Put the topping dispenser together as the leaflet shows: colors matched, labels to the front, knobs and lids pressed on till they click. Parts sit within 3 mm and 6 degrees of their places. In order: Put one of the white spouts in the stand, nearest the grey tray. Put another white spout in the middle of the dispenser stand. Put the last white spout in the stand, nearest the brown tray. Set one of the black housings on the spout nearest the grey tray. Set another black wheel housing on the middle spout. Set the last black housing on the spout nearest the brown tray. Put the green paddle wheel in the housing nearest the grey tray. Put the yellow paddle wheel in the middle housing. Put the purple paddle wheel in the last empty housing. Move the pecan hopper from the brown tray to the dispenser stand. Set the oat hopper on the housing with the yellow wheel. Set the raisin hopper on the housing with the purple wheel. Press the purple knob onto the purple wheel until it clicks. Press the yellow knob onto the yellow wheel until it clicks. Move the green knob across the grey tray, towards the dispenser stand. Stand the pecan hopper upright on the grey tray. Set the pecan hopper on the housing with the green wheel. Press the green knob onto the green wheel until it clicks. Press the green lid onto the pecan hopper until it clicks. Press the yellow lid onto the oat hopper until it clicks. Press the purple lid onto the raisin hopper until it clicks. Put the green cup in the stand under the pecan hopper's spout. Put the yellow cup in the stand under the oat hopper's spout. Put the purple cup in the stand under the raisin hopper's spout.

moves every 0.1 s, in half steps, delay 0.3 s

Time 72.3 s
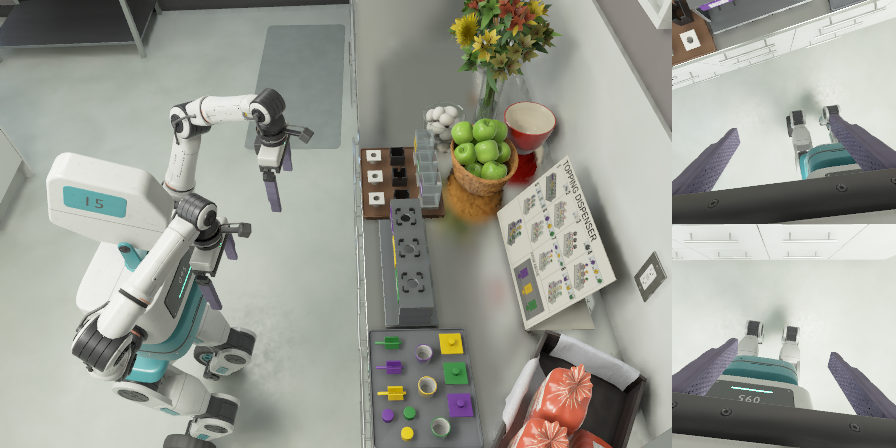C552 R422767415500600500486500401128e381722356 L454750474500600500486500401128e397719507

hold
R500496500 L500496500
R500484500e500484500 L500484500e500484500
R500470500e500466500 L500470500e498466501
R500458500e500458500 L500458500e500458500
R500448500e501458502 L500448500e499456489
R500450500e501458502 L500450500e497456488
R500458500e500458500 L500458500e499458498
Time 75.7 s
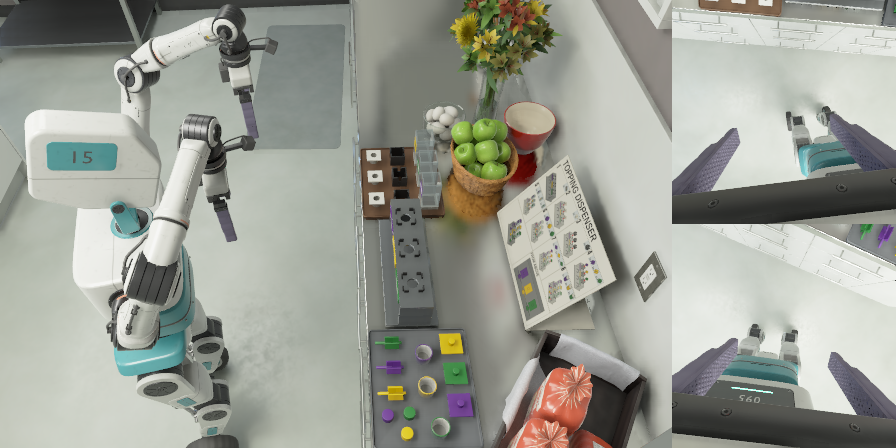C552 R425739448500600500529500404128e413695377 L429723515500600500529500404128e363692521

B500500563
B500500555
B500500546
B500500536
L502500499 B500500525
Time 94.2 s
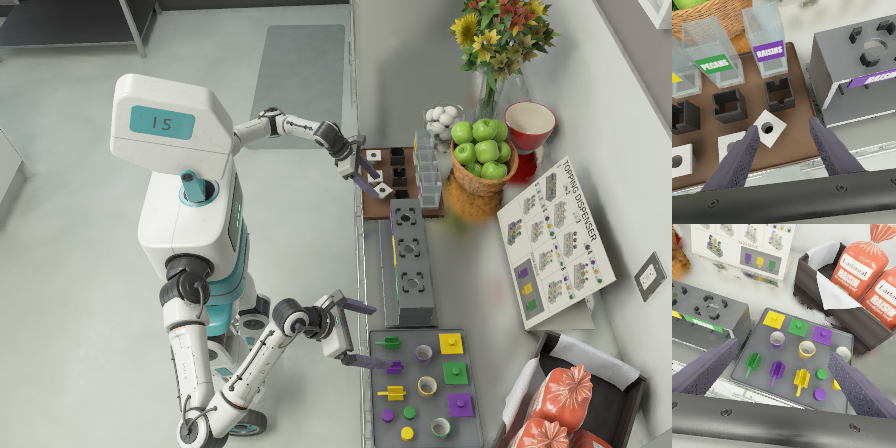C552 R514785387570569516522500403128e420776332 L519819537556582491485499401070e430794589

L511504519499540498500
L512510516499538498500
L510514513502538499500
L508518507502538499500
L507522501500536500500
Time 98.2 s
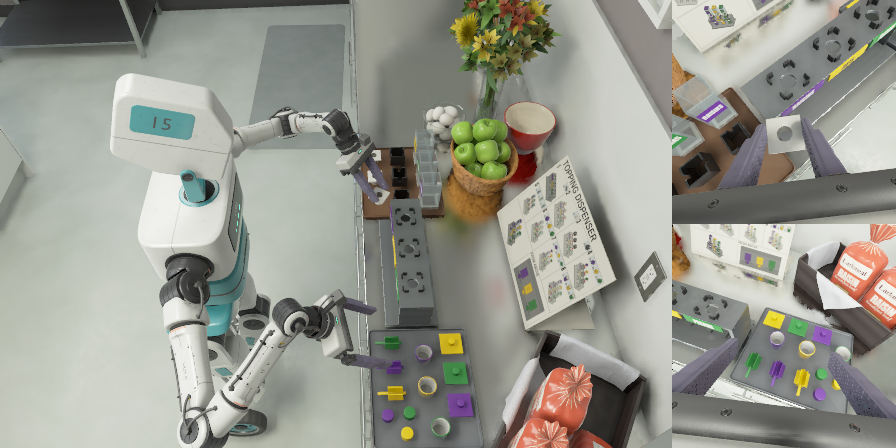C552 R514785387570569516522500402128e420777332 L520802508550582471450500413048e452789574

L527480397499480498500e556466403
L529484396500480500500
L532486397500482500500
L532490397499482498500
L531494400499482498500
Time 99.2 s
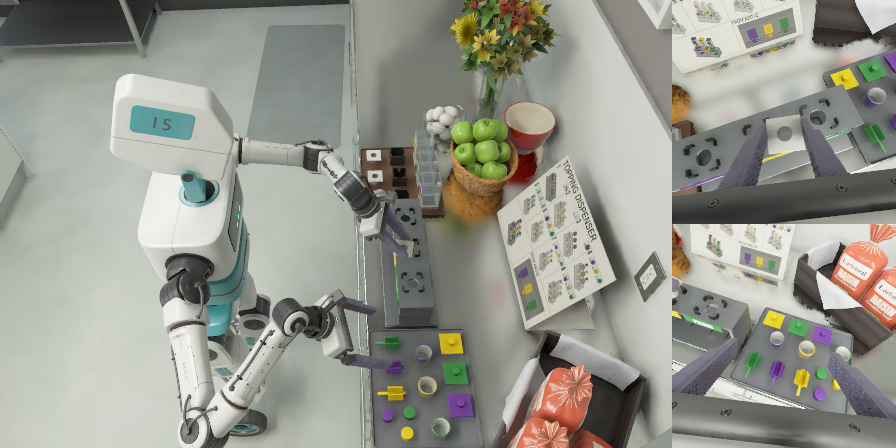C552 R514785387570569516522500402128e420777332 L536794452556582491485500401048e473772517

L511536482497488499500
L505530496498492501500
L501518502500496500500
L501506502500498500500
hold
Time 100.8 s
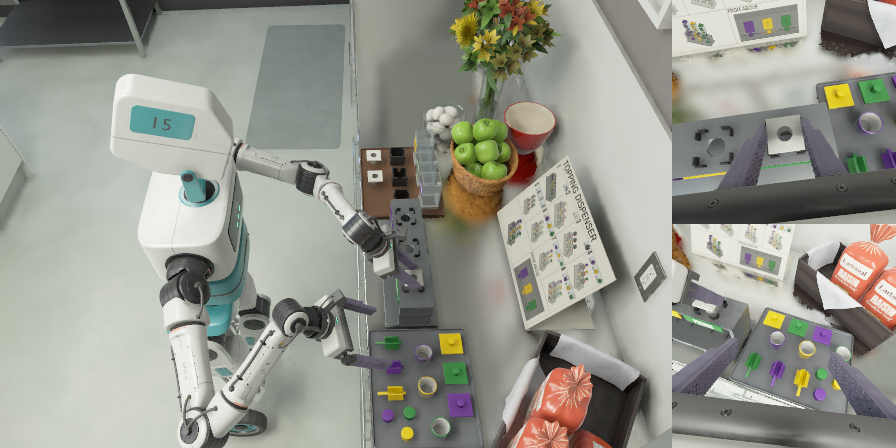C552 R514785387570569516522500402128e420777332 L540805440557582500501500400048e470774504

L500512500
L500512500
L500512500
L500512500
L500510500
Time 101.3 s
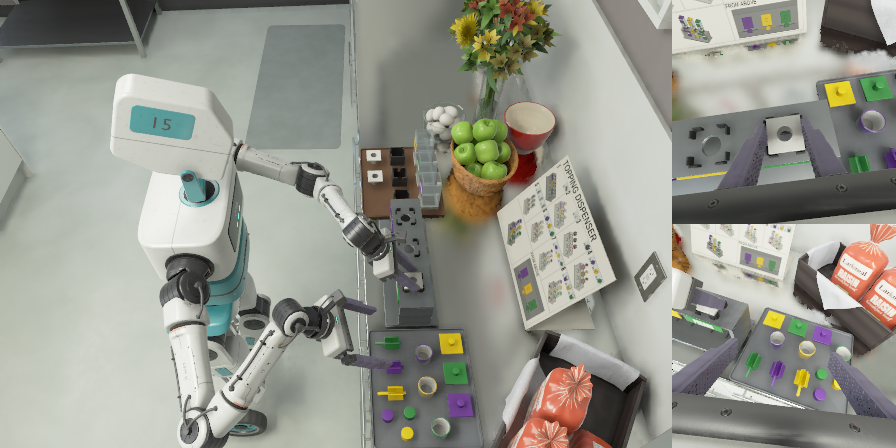C552 R514785387570569516522500402128e420777332 L540808440557582500501500400048e470776504

L500508500
hold
hold
L500502500500500500522
hold
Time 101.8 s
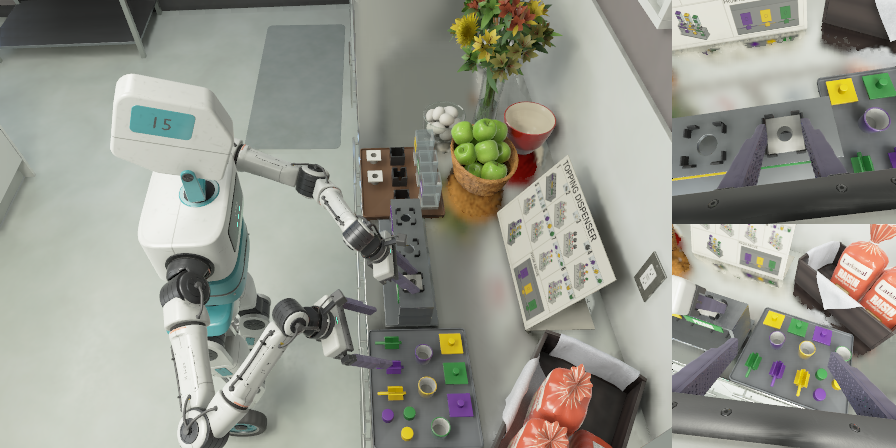C552 R514785387570569516522500402128e420777332 L540810440557582501501500400048e470777504

hold
hold
hold
hold
hold
hold
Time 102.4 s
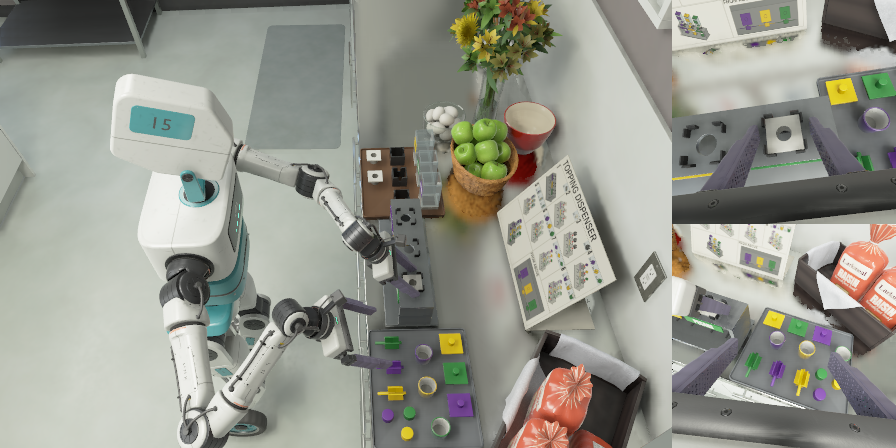C552 R514785387570569516522500402128e420777332 L540810440558582501501500400070e470777504

L497488499
L494474501e504480505
L488468508500500500500
L486472522
L485480538
L484486556
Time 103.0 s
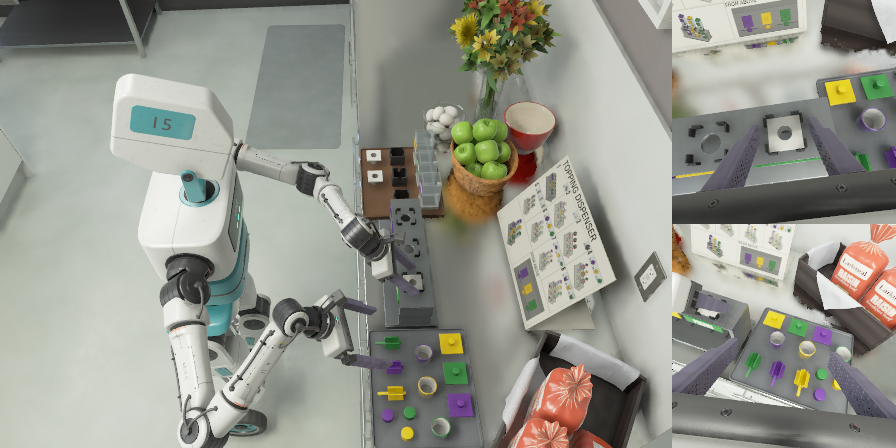C552 R514785387570569516522500402128e420777332 L539806441558582501501500400070e471775505

L481494568
L480500575
L481502582
L480506589
L479508593
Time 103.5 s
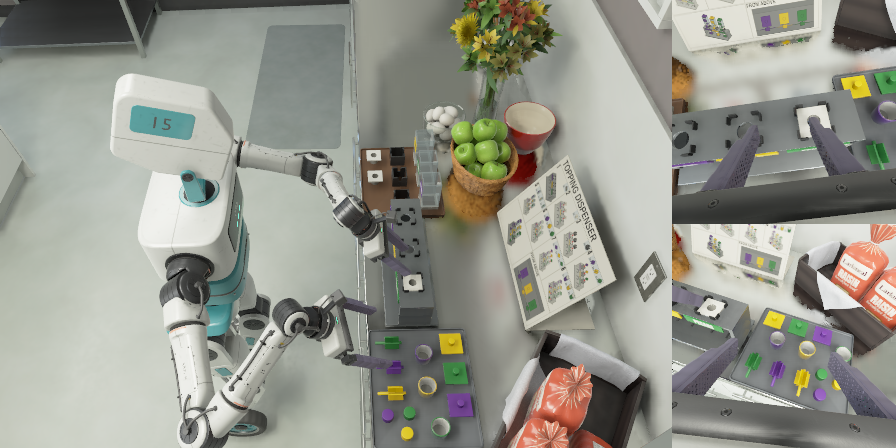C552 R514785387570569516522500403128e420777332 L534803456558582501501500400070e473779521

L481510597e485514591
L480512600e481496601
L480512600e474496600
L478512601e464508594
L479514602e455512589
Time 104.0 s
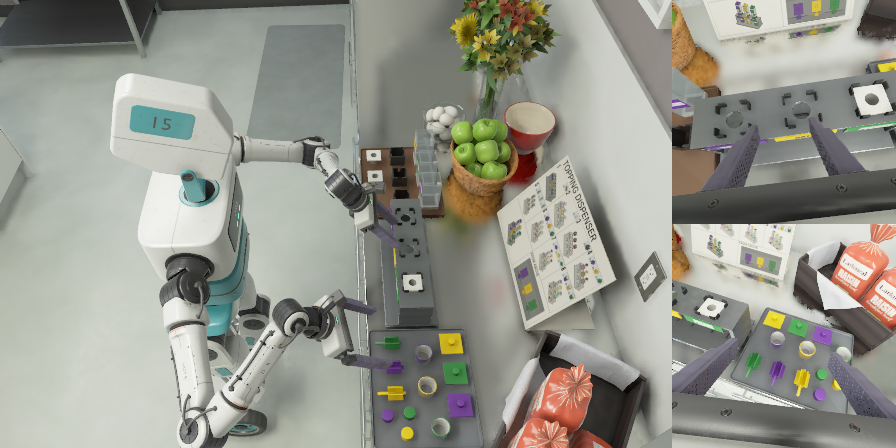C552 R514785387570569516522500403128e420776332 L528805482558582500501500400070e469784546

L481516601
L481516601
L483516601
L485516600
L486518597
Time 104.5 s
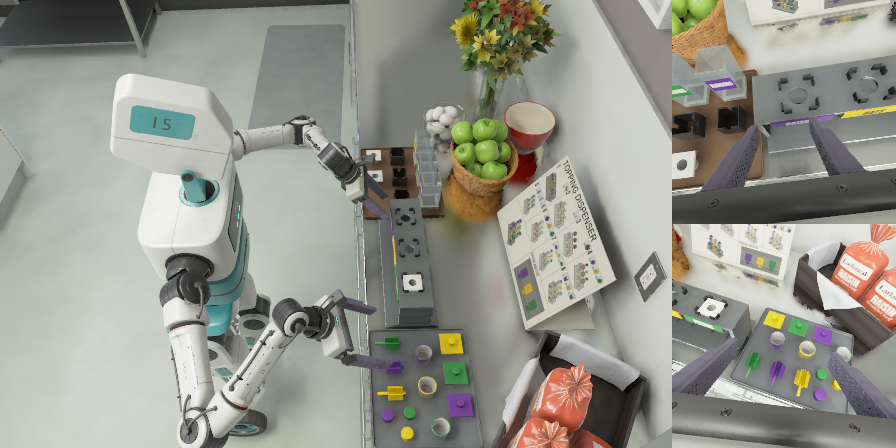C552 R514785387570569516522500403128e420777332 L522809510558582500501500400070e456787571

L487518596
L488518594
L489518589
L490518582
L492518577501498502500
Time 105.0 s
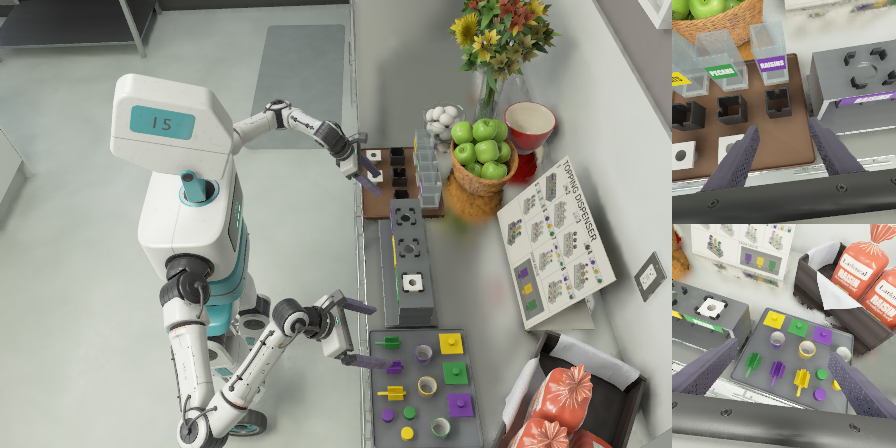C552 R514785387570569516522500403128e420777332 L519813537558582501501500400070e435785590

L494516567
L494514554
L496508535
L500506520
L500504509
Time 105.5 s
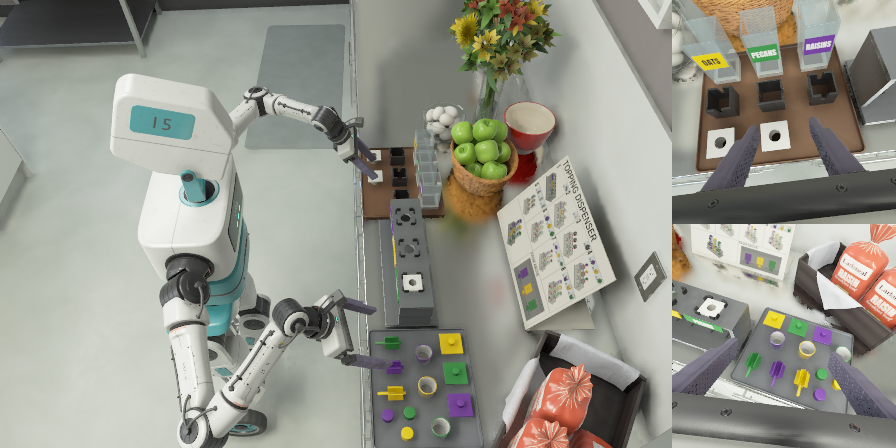C552 R514785387570569516522500403128e420777332 L516818556557582501502500400070e419780599

hold
hold
L504510498
L508524498
L511542499499502498500
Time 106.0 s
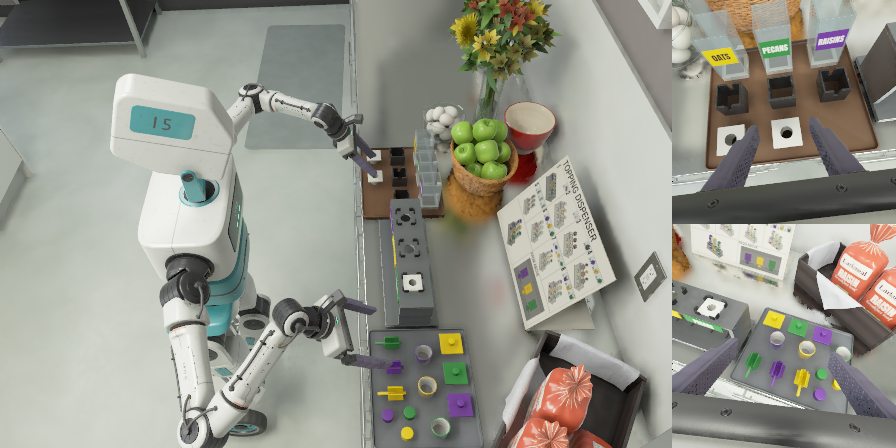C552 R514785387570569516522500402128e420777332 L516819559557582501502500400070e417779600

L511552499
L509546500
L506532499
L503514501
L500504500
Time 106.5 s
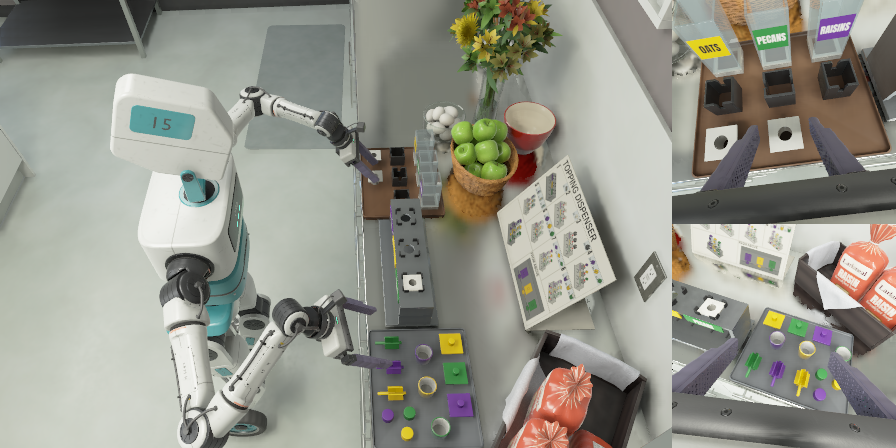C552 R514785387570569516522500402128e420777332 L519829559557582500501500400070e417782599

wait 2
L500498500500500500460
L500498500500500500460
L500500500500500500460
L500500500500500500460
L500500500500500500460
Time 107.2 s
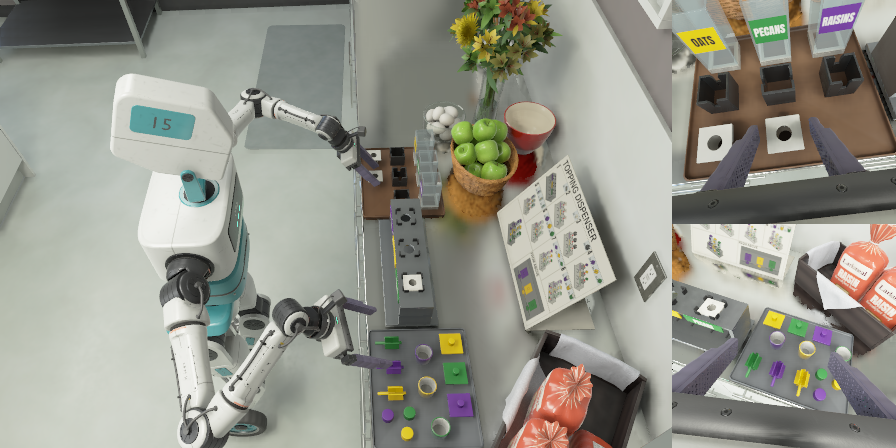C552 R514785387570569516522500402128e420777332 L519831559558582500501500400066e417783599

L500500500500500500490
L500500500500500500490
L500500500500500500490
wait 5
L501486497
L499468489
L499454465
L498448439
L498444419
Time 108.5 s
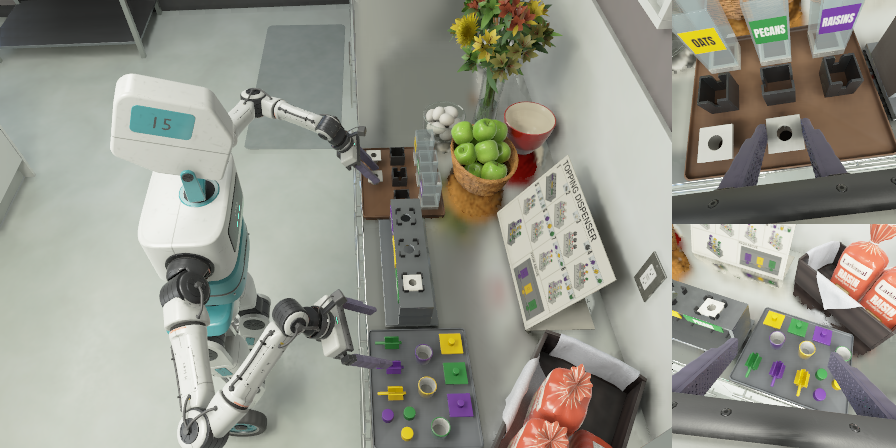C552 R514785387570569516522500402128e420777332 L519829559558582501501500400048e418782599

L497444409
L498446406
L502446404
L505448401
L508452399
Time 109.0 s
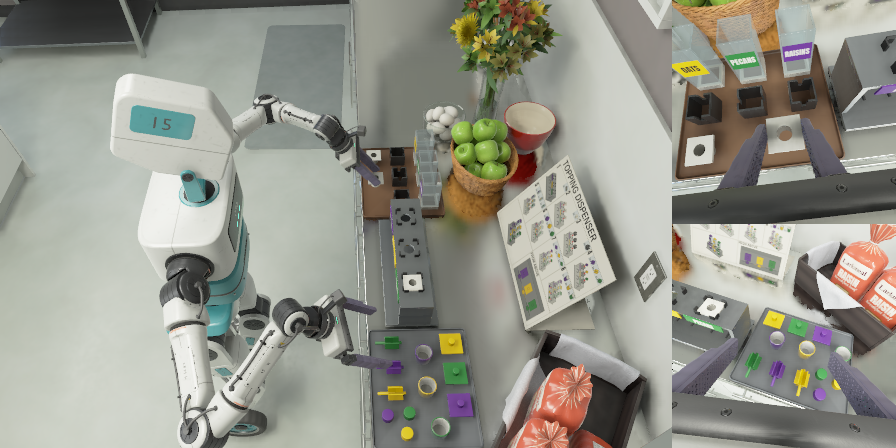C552 R514785387570569516522500402128e420777332 L518814539558582501501500400048e435787590

L515458400e581468427
L522462399e571442434
L531466400e564438428
L537472399e557454418
L541480399
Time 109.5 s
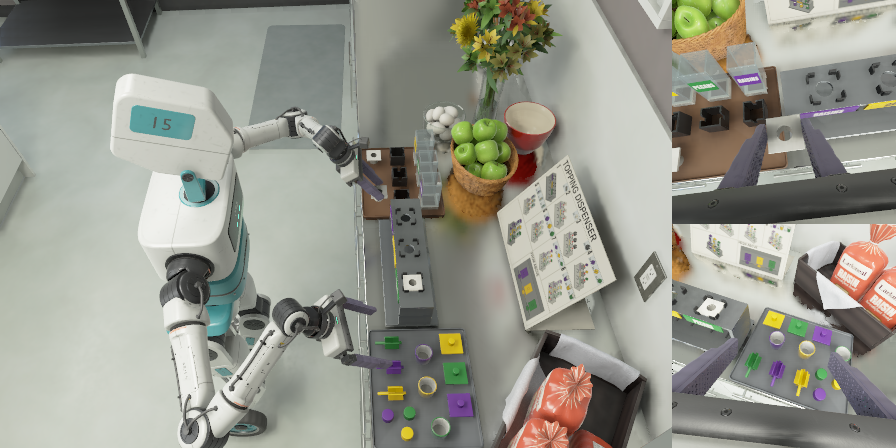C552 R514785387570569516522500402128e420777332 L521801512557582501502500400048e459780570

L544484400
L546492404
L546502408499500498500
L542518423
L534530445
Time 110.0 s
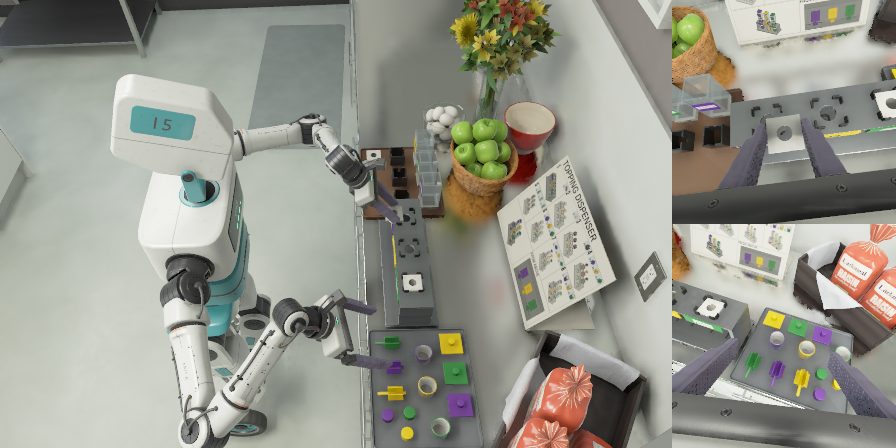C552 R514785387570569516522500402128e420777332 L532795484557582501502500400048e472771545

L520536473
L506534493
L501522502
hold
hold
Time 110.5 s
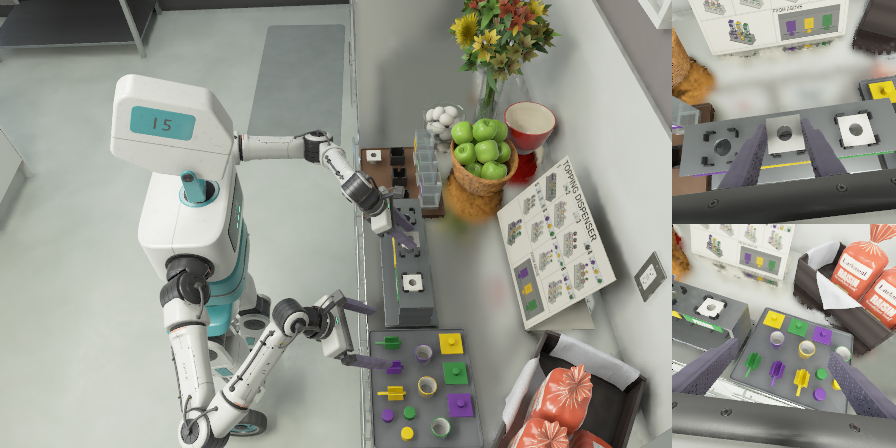C552 R514785387570569516522500402128e420777332 L540801469557582501502500400048e473773533

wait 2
L498502501
L496504502
L498508501
L500510500
L500510500
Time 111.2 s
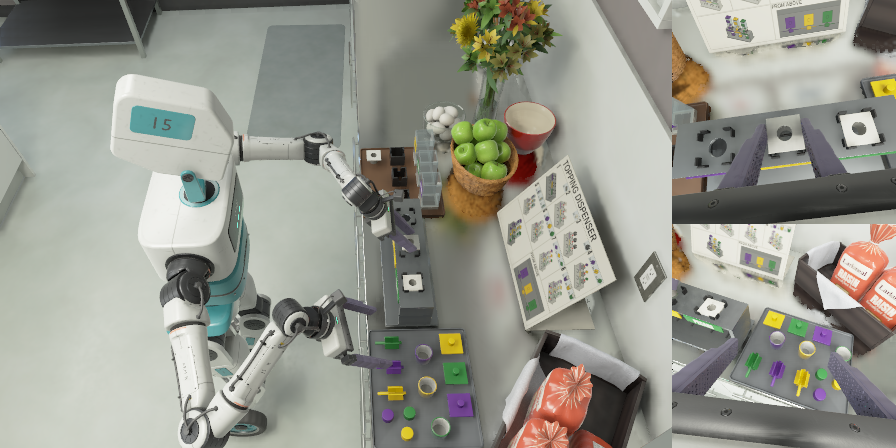C552 R514785387570569516522500402128e420777332 L540803469558582501502500400048e473774534

L500510500
L500512500
L500512500
L500510500
L500510500e500496504
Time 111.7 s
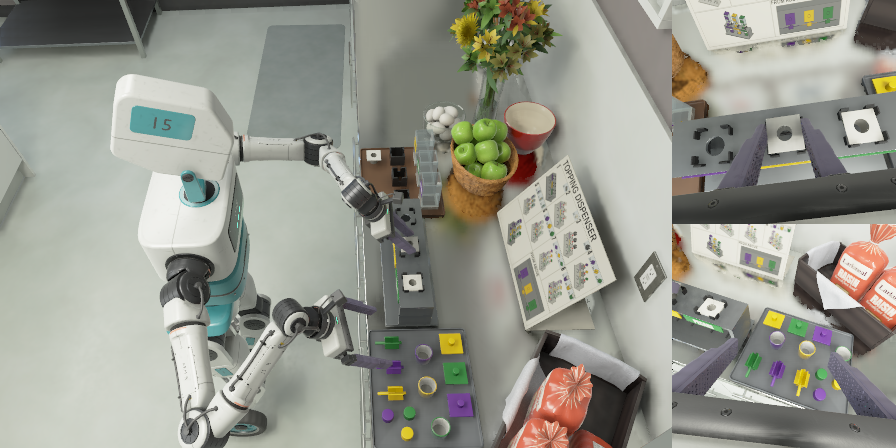C552 R514785387570569516522500402128e420777332 L540806469557582501502500400048e473775534

L500512500e499502503
L500510500e499504503
L500512500
L501510502
hold
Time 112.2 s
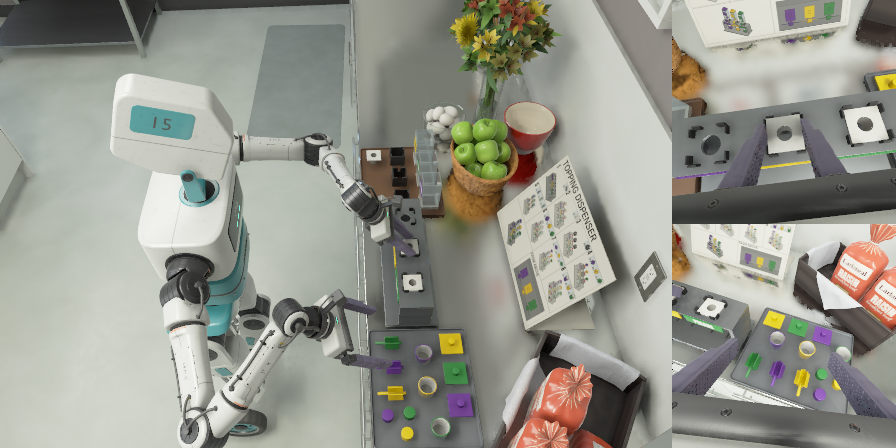C552 R514785387570569516522500402128e420777332 L540809469557582501502500400048e473776535

hold
L500502500500500500522
hold
hold
hold
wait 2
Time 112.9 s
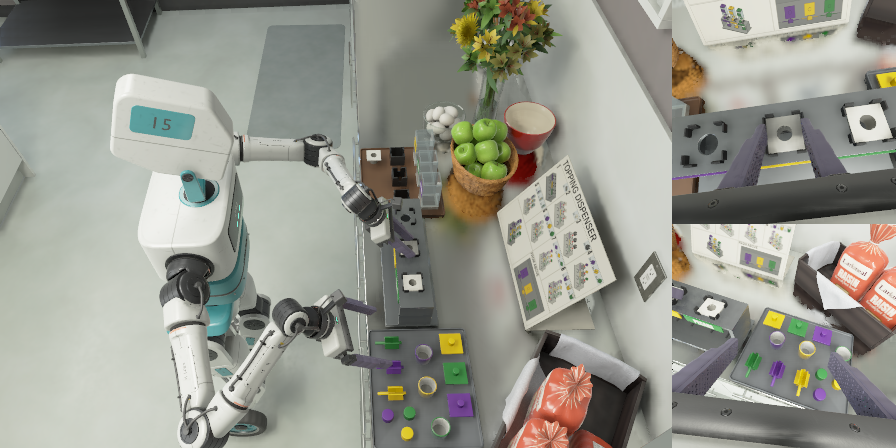C552 R514785387570569516522500402128e420777332 L540810469558582501502500400048e473777535

hold
hold
L497488499
L494476501
L488470508
L485472520
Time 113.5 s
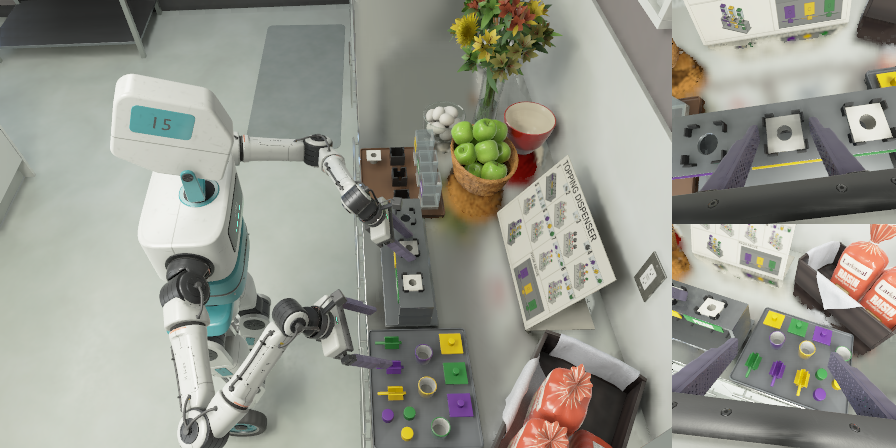C552 R514785387570569516522500402128e420777332 L539810469558582501502500400070e473776535

L485480538
L484486551
L484494565
L481498573
L480502580
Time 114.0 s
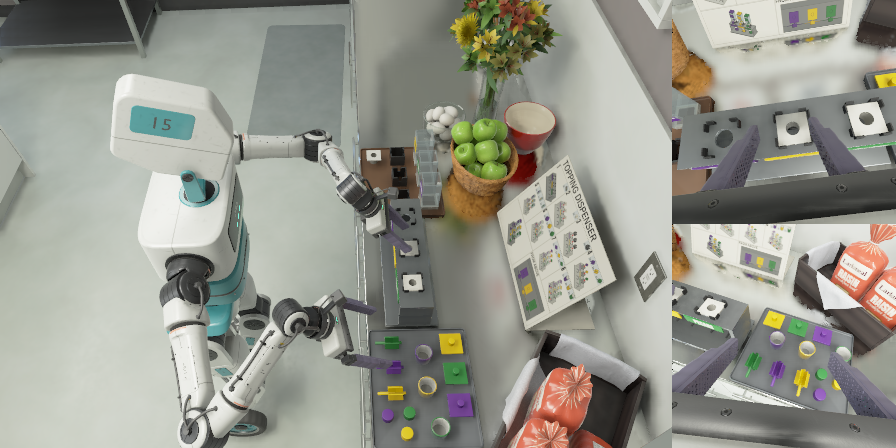C552 R514785387570569516522500403128e420777332 L536804475558582501501500400070e472775542

L481504586e469504576
L482508590
L481510593
L482512594
L481514597
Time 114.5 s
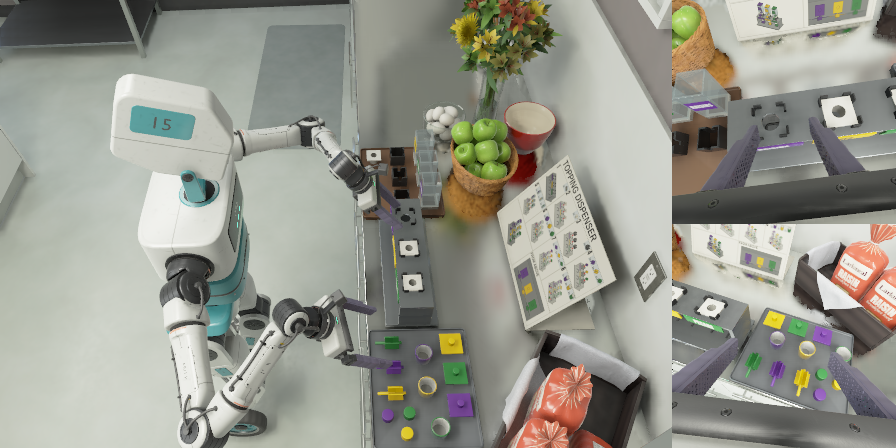C552 R514785387570569516522500403128e420777332 L531803497558581501501500400070e464778563

L481514597
L481514597
L484516598501498502500e428492564
L484518598e426484559
L483518596
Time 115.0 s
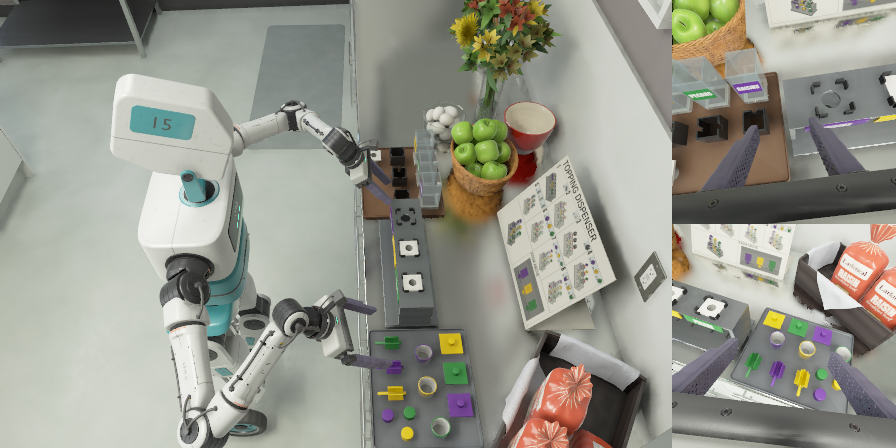C552 R514785387570569516522500403128e420777332 L525807523558582501501500400070e447780583

L483518596
L485518595
L487518594
L487516590
L487518586
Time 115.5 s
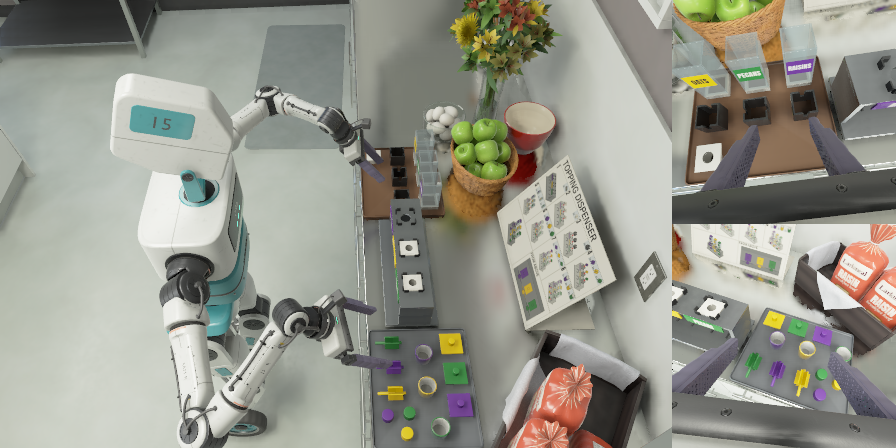C552 R514785387570569516522500403128e420777332 L521812550557582501502500400070e425776598

L489516580
L488514574
L489512562
L491512553
L495510536
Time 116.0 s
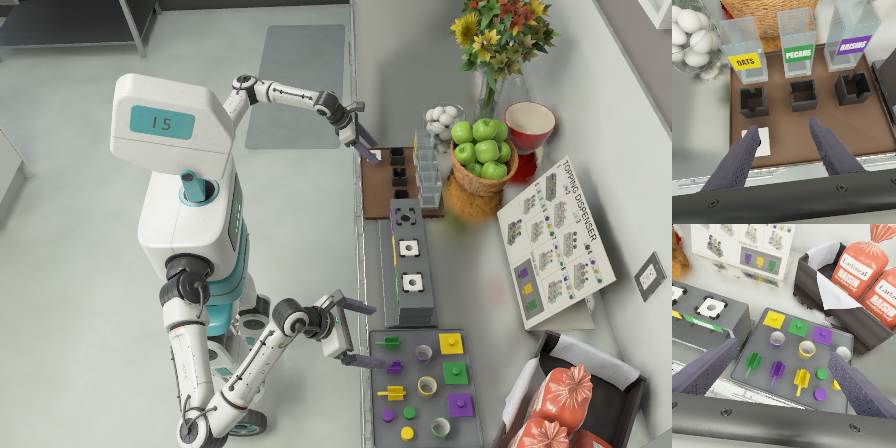C552 R514785387570569516522500403128e420777332 L517816574557582501502500400070e409770603

L498506519
L499502507
hold
L500500500
hold
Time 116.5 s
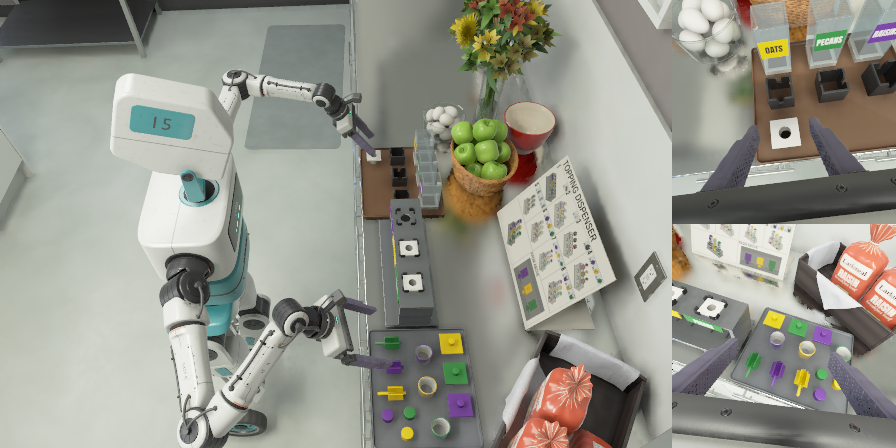C552 R514785387570569516522500402128e420777332 L516819584557582501502500400070e405767603

L502502499
L504510498
L506524499500502500500
L511542499
L513552500
L509546500
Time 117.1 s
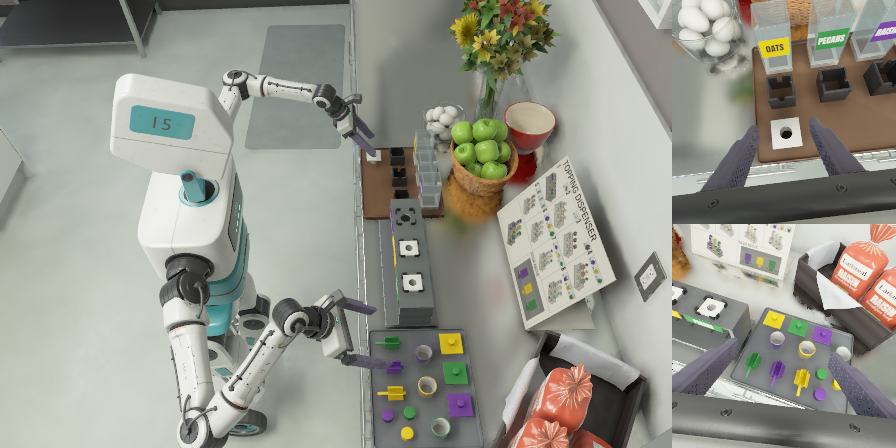C552 R514785387570569516522500402128e420777332 L516821584557582501502500400070e405768603

L504530500
L503514501
hold
L500500500
hold
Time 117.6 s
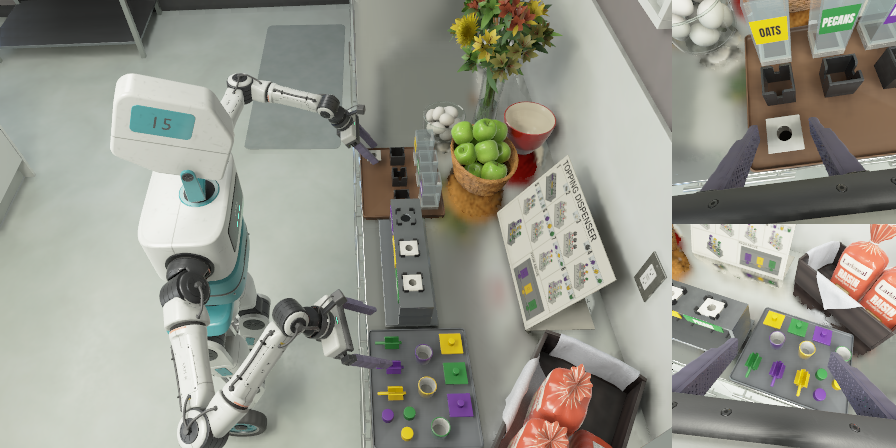C552 R514785387570569516522500402128e420777332 L519831584557582501501500400070e408771603

L500500500500500500460
L500500500500500500460
L500500500500500500460
hold
L500500500500500500460
L500500500500500500490
L500500500500500500490
L500500500500500500490
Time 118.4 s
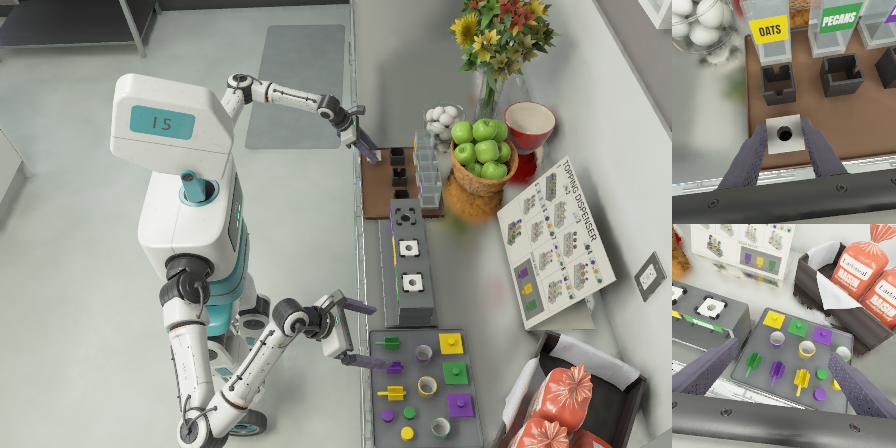C552 R514785387570569516522500402128e420777332 L519831584557582501501500400049e408771603

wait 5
L501486497
L502470490
L506460471
L512456446
L517454424
L521454413e560518483
L522454406e570518476
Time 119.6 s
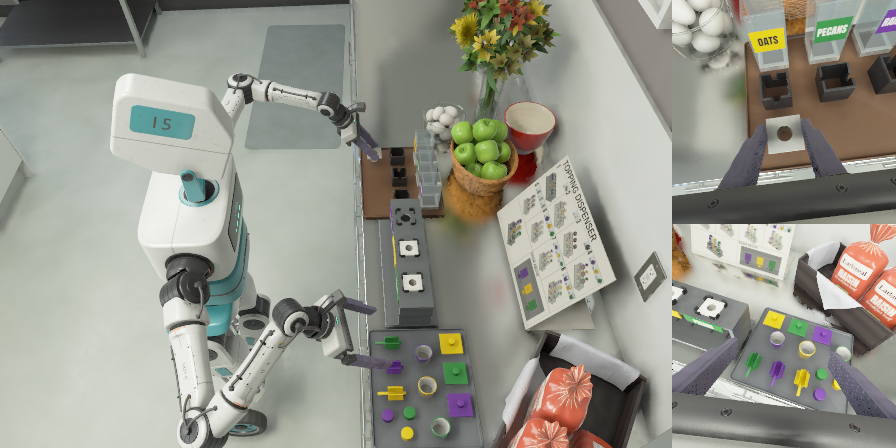C552 R514785387570569516522500402128e420777332 L520825579557582501501500400049e411772602

L522454401e577514471
L522456401
L524458400
L523460399
L523462399
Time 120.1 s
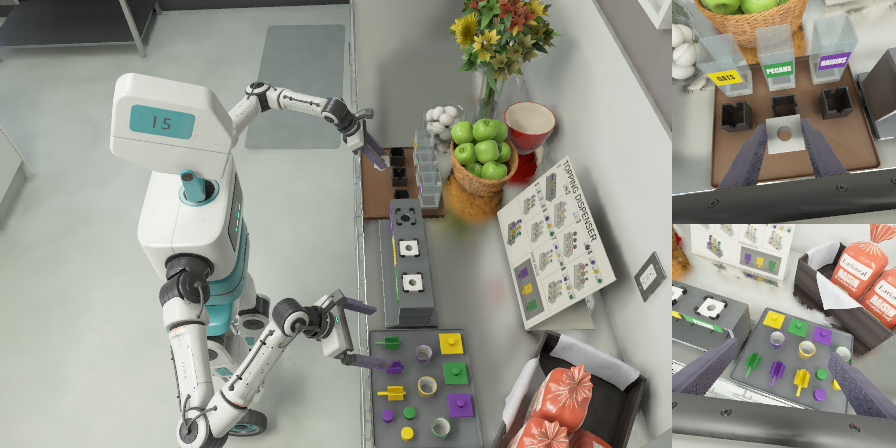C552 R514785387570569516522500402128e420777332 L525812554557582501501500400049e430777595

L523464399
L523466399
L523470397
L523474399
L523482408e549480431
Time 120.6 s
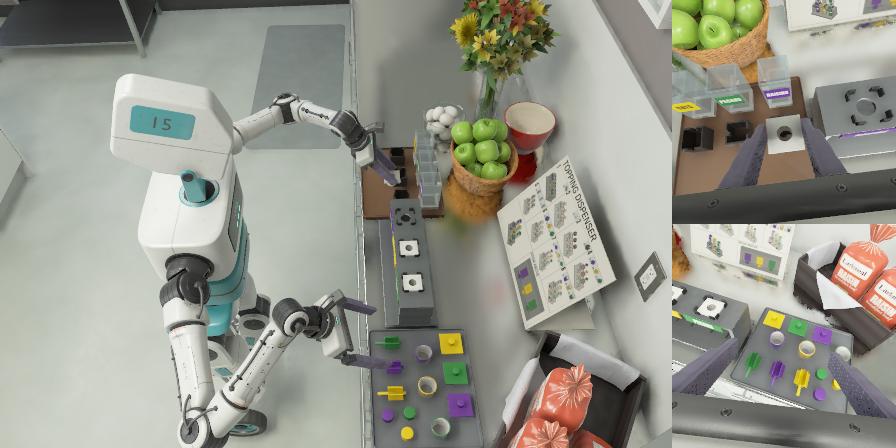C552 R514785387570569516522500402128e420777332 L532801526557582501501500400049e453776578

L521494417
L517510437
L514524458
L509530481
L503528496
